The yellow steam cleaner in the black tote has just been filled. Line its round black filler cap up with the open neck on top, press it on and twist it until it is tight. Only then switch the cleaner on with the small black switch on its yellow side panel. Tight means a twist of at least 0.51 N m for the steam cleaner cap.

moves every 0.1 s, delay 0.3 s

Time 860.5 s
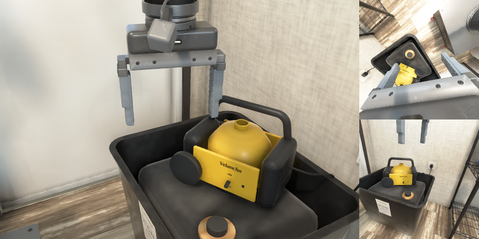C529 R498558355500600499402500481110e452410345

hold
R502502502500500498500
R504506505501500496500
R508514511503500492500
R514522517504500486500
R518531523505499482500
R521538528506499481500
R521543529506500483500
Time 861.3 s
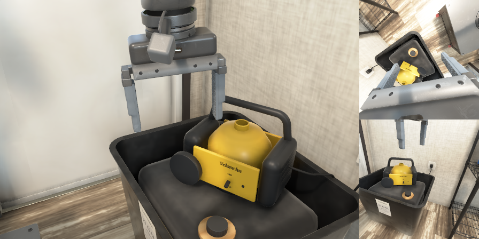C529 R502564359513599502403513481110e456413348

R520546528505500487500
R518547526503499492500
R516549523502499497493e528548520
R513549521501499501500e525547515
R511549519499500505484e520546514
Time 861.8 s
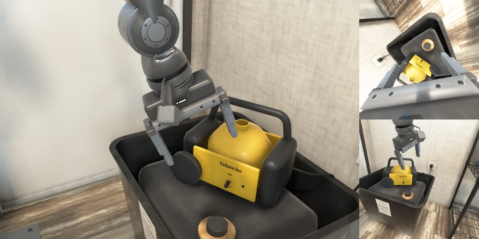C529 R513590375538592511410539482110e471434364

R509548518498500509500
R507547516497500511477
R506546514495500513500
R506545514495500514488
R506542512495500514500
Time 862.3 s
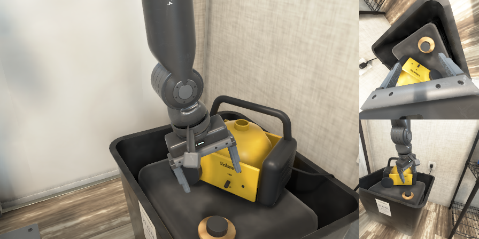C529 R518614384526596509406528481090e482459371

R505538510496500513500
R503529508497500509500
R502519505498500506500
R501509504
R501503501500500501497
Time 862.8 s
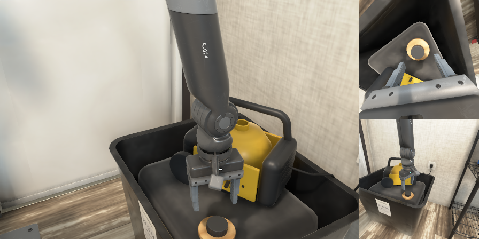C529 R521636390502600501402502480078e486482375

hold
hold
hold
hold
hold
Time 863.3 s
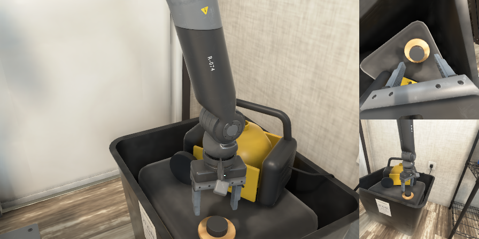C529 R521638391500600500402500480075e486486375

R501504500
R502510500500500500494
R504518499
R506523499
R504525499
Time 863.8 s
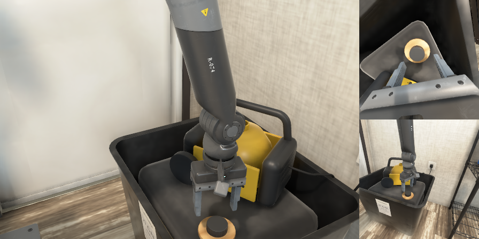C529 R522640391500600500402500480069e487488375

R502522500
R500517500
R500512500
R500506500
hold
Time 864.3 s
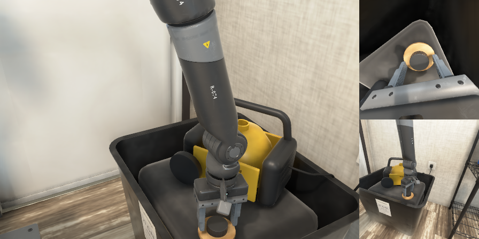C529 R523651391500600500402500480069e487500374

hold
R500500500500500500476
hold
hold
hold
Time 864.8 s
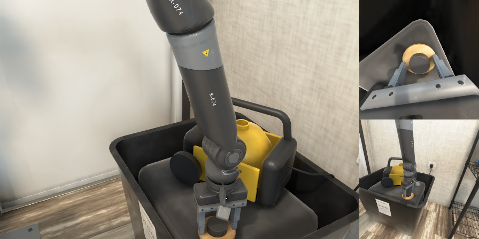C529 R523653391500600500402500480069e487502374

hold
hold
hold
hold
hold
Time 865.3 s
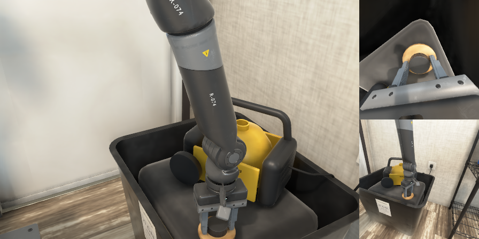C529 R523653391500600500402500480050e487502374

R500499500500500500494
hold
hold
hold
hold
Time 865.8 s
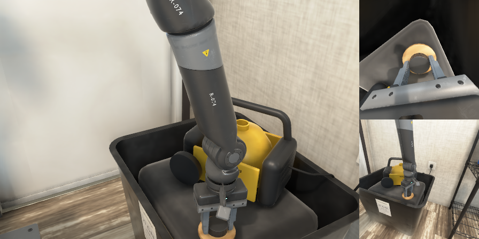C529 R523653391500600500402500480050e487502374

hold
R500495500
R500488500
R501476501
R501465503
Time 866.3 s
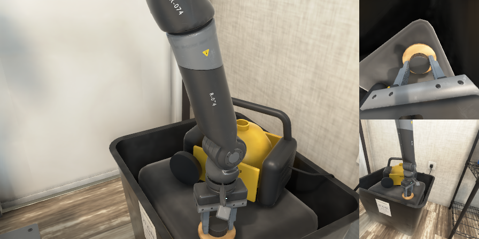C529 R523652391500600500402500480050e487501374

R502456504
R502450505e494454506
R502448507e491453506
R503448509e490455504
R505450512e489459503
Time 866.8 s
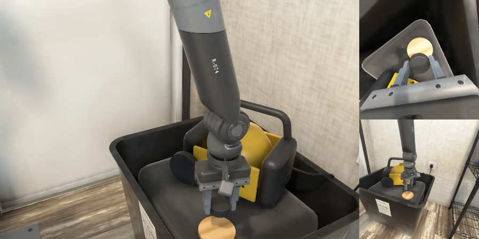C529 R524633392500600500402500480050e486482375

R506452516e488464505
R508456523499499500500e487471508
R511460529e487479510
R513467534e489488514
R514473538e491497516
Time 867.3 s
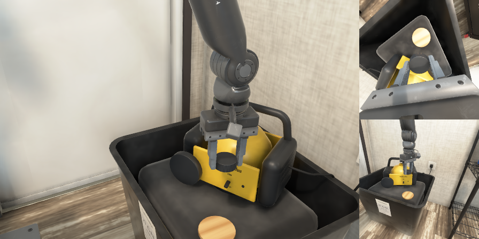C529 R527606400500600500402500479050e480461378

R516481542e493506518
R517487545e495515519
R517493545e497522519
R516497545e498527518
R515499541e498530517
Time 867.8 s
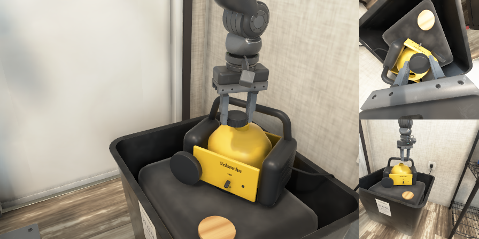C529 R535593421500600499402500479050e475461387

R513500536
R509500526
R506500515
R503500507
hold
